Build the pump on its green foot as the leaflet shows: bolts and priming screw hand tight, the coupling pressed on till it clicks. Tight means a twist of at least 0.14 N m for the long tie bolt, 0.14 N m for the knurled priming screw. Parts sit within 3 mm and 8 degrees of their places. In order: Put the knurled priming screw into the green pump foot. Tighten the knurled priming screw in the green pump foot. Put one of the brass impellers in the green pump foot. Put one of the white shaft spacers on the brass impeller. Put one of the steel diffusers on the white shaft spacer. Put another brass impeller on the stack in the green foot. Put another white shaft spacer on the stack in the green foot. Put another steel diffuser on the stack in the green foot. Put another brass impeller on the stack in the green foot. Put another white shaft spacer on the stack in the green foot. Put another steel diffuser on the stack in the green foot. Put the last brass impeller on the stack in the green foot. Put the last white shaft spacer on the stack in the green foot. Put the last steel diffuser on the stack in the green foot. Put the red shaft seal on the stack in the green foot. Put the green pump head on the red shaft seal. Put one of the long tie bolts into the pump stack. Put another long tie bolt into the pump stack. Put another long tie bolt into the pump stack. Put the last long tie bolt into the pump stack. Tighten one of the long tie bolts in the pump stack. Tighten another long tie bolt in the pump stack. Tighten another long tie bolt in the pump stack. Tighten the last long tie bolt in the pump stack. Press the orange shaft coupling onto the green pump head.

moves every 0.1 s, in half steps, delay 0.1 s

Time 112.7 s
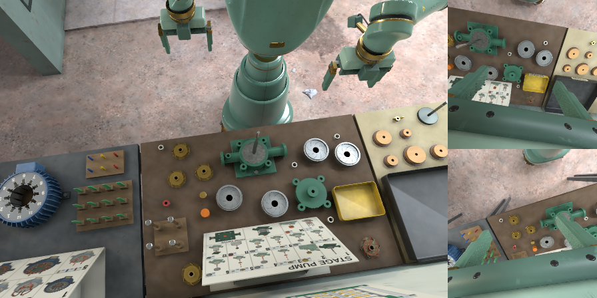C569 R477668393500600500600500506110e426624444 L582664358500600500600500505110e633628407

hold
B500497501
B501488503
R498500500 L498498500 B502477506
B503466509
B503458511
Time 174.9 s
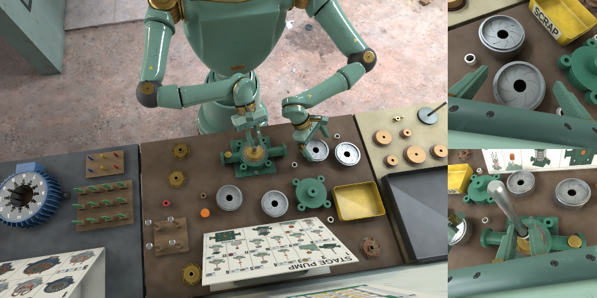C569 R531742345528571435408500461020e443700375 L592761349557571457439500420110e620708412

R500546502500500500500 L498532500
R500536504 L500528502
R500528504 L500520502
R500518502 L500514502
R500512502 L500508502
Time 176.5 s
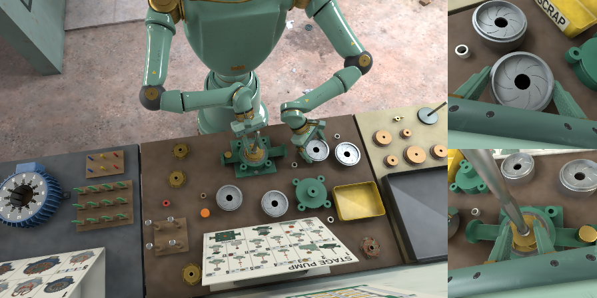C569 R530752348528571435408500461035e441704377 L591765349556571457439500421098e620709412

R441464524498508500503 L461398512500518500500
R418480495500514500500 L445400517500528500500
R400494470502516502500 L433406520500534500500
R393498461500518502500 L427408523500538498500
R394502465500518500500 L425408523500538498500
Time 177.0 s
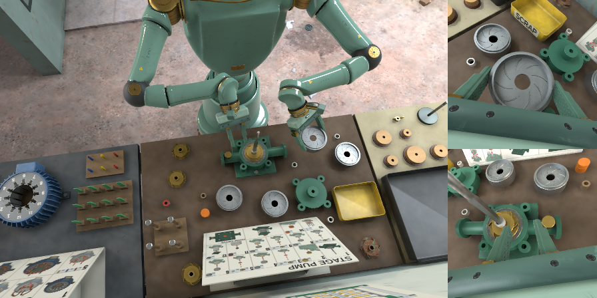C569 R510746348522571433405500469038e423700380 L579741353545571446423500436098e622699409

R390508475500520500500 L425408525500538500500
R389516489500520500500 L425408525500538500500
R390522501500520500500e427492549 L425408525500540500500
R393528513500520500500 L427412523500538500500
R397532524500518502500 L431416522498536500500
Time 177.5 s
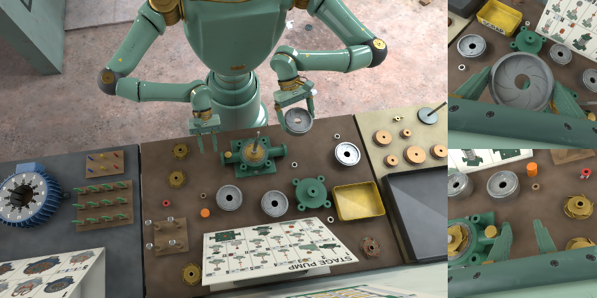C569 R482750344510571430401501486038e403699393 L560717360524571434406500467098e618686404

R402536530500518502500 L443430520498530500500
R410532530500516500500 L461450512500522500500
R427526525500514500500 L476472507500512500500
R449518517
R473510510500504500500 L498494502
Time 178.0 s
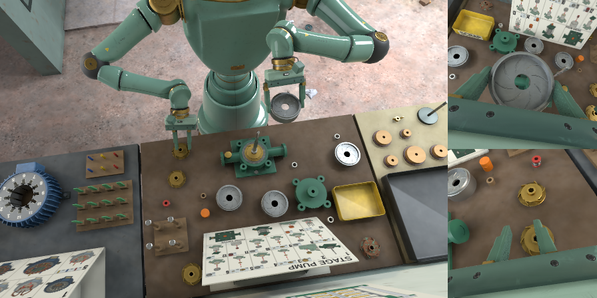C569 R459758350500571430400500500038e390698406 L549705363510571430401500486098e615679402

hold
R498500502500502502500
hold
hold
hold
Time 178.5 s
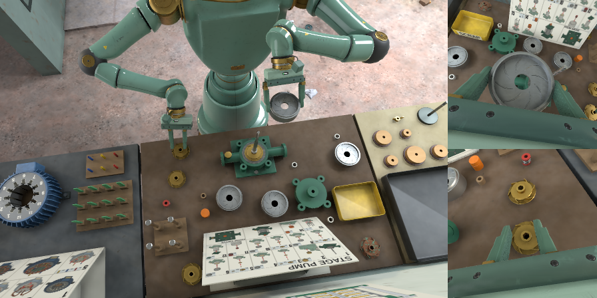C569 R457759351498571430400500502038e390698407 L549705363510571430401500486098e615679402

L485498491
L470500476
L447504455
L432504440
L428504436
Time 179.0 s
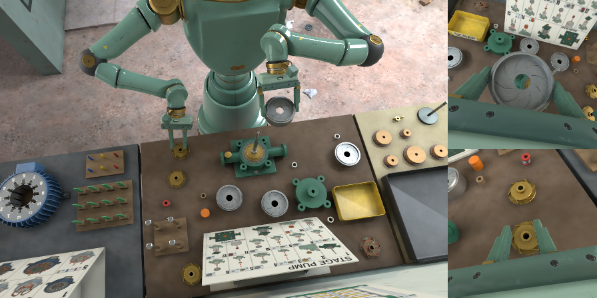C569 R457759351498571430400500502038e390698407 L541706356510571431401501486098e605681396

L434504444
L449512459e447534483
L466520474
L483538487
L494554498
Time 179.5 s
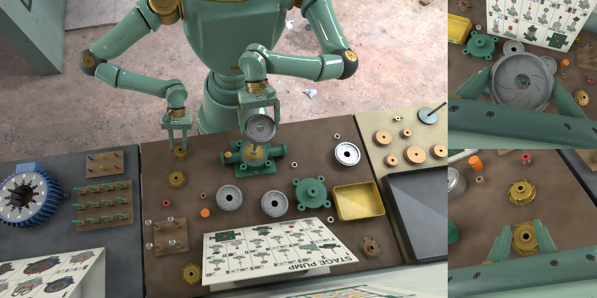C569 R457759351498571430400500502038e390698407 L528710345510571430401500486098e592689392

L500574502
L500586504
L500596504
L500600504
L502596504
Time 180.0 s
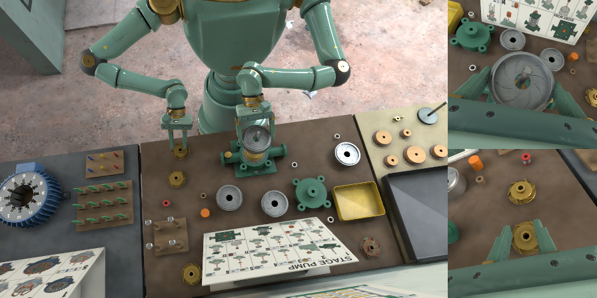C569 R457759351498571430400500502038e390698407 L528732344510571430401500486098e593704395

L502584504
L500568502
L500552502
L500534502
L502520504
